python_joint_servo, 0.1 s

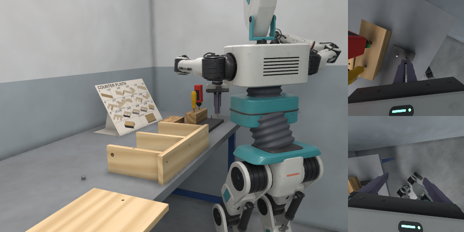R joints 102 65 -74 118 -72 111 -62, 360 -290 246, 0 0 -100, -87 -49 0, 124. L joints 90 7 -96 73 -88 85 -128, 498 -5 71, -1 1 -100, -25 -97 0, 6. Torso joints 314. Base. Camera -1020 762 420, 93 -30 -21, -31 -95 -3
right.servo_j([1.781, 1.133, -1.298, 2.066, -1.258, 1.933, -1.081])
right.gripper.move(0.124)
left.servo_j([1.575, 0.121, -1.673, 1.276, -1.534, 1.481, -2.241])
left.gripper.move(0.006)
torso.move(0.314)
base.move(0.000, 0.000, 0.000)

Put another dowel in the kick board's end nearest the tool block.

right.servo_j([1.780, 1.134, -1.298, 2.065, -1.258, 1.932, -1.083])
left.servo_j([1.573, 0.119, -1.672, 1.274, -1.537, 1.474, -2.244])
left.gripper.move(0.000)
